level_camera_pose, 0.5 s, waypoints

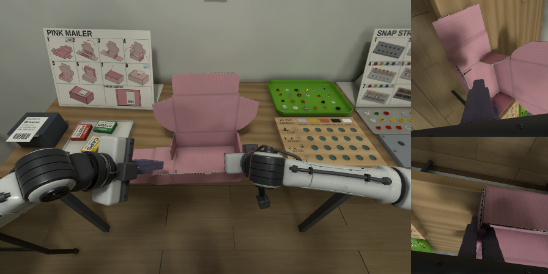R 110 515 365, -2 76 65, -100 0 -4, 9. L -129 440 286, 39 74 55, 10 -62 78, 0. Base. Head 0 49. Camera 1350, 0 75 66, 100 0 0
R527629341498576565400500496009 L468610322539574555510438578000 B500500500 E500500

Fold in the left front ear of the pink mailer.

R528630341498577564400500496000 L463626310545574550522437575000
